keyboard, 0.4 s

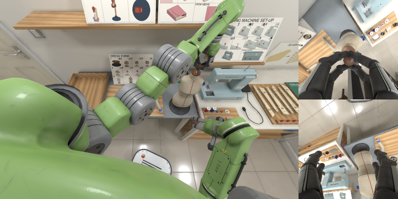R 300 558 169, 15 93 35, -92 0 40, 126, tips 18 -74 147, 18 74 147, -18 74 147, -18 -74 147. L 287 418 482, 0 100 0, 78 0 -62, 0, tips 20 7 145, 18 -6 145, -18 -4 146, -18 8 147. Base. Camera 1659, 0 85 52, 100 0 0

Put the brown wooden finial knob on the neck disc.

L> a2 f12
